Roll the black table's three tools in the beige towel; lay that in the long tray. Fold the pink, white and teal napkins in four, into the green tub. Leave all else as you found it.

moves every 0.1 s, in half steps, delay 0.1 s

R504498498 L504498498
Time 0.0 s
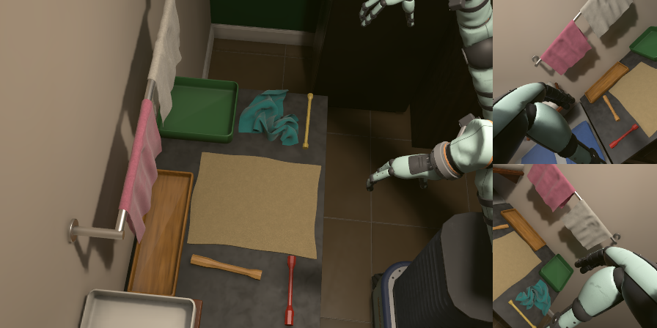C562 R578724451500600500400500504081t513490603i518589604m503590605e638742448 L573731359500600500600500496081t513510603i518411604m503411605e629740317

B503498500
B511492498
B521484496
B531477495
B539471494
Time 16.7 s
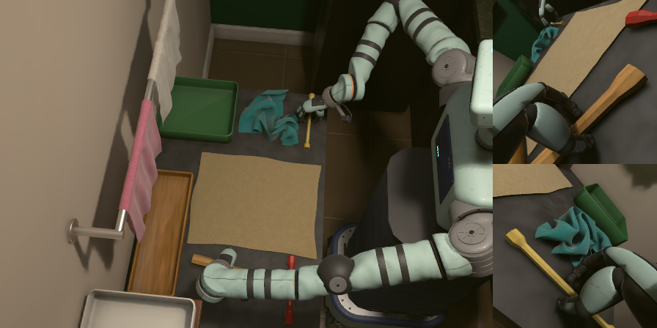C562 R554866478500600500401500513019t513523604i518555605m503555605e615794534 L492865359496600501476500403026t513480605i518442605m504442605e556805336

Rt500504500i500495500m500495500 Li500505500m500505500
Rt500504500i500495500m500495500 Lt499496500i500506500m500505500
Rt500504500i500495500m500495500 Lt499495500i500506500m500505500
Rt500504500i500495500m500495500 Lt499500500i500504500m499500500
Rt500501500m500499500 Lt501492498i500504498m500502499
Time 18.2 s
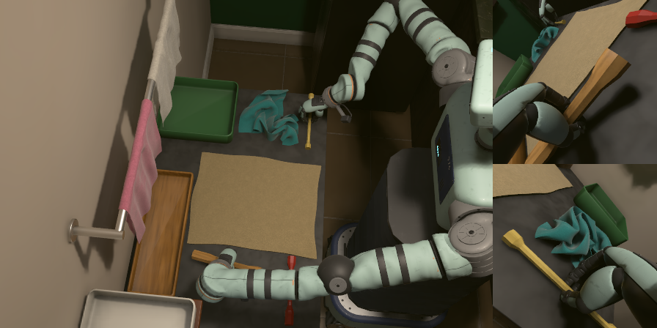C562 R554866478500600500401500513004t513530604i519546605m504547605e615794534 L492865359497600501477500403000t513462601i517455604m503456603e556806336

L523446511501484503500t502490496m500503499
L529438517501478503500i500510496
L532454521502472501500
L530474524502470501500t502490496i499510496
L529484526502470501500t500506503i500499501m500499502
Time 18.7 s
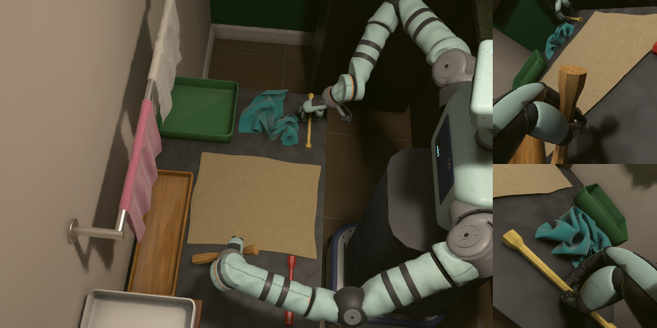C562 R554866478500600500401500513004t513530604i519546605m504547605e615794534 L498853363494600499495499400000t513461602i518456604m503457603e565816319

L529488529502470501500t500503503i500502501m500501502
L531490530502468501500t501500501i500502500m500499501
L530492532502468501500t501490496i499508497m501502499
L530492532502470501500t502482491i498511494m501504497
L530492532502470501500t502484493
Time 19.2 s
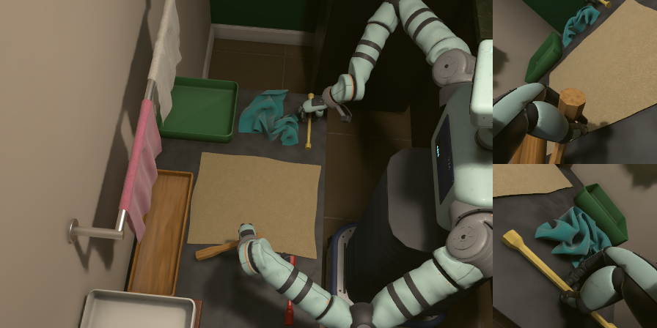C562 R554866478500600500401500513004t513530604i519546605m504547605e615794534 L505850371493600497525499403000t513464604i518457605m503457605e572822312

L529494533500470500500i499511495m500505498
L528494535500470500500
L528494535502470501500i501512495e507518511
L529494533502470501500e507518516
L529496533500468500500
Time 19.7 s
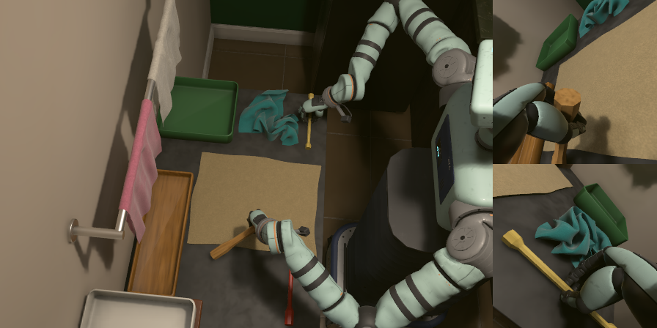C562 R554866478500600500401500513004t513530604i519546605m504547605e615794534 L513849381494600496552500415000t511462603i517457605m503458604e575826312

L526496534499468502500
Rt503518493 L525496533499470502500t503487494i497509496
L525496533500470500500
L523498532500468500500
L522500529499468502500i498510495
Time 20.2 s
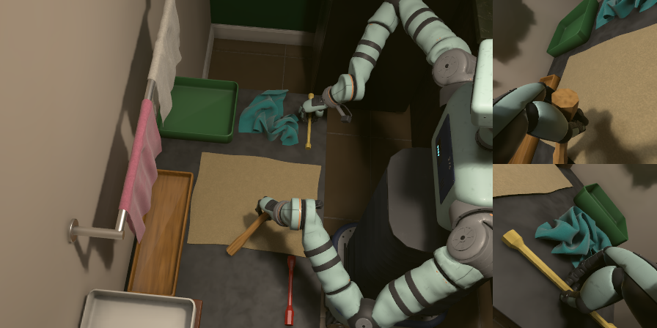C562 R554866478500600500401500513004t513530604i519546605m504547605e615794534 L520849390495600493575500434000t512461603i519458605m503458604e575830318

L522504529499470502500i498511495
L521506528500470500500t504487494
L519508530500468500500i497509496
L519512530499468502500
L521514528499470502500
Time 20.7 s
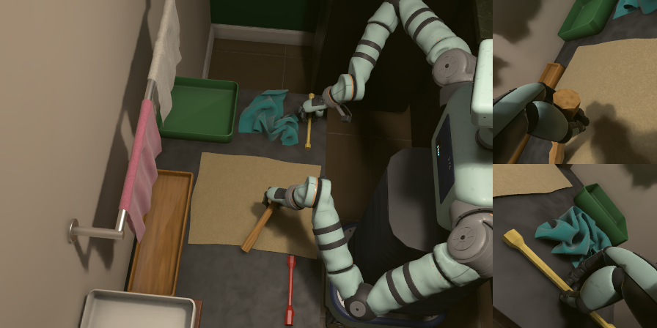C562 R554866478500600500401500513004t513530604i519546605m504547605e615794534 L525851398497600492591500459000t512461602i520460604m503458604e576834329

L519514527500470500500i496509495
L515512525500472500500
L513512521499476502500t505488495
L511510516499482502500e505508531
L508506510500488500500t505487494e497500517
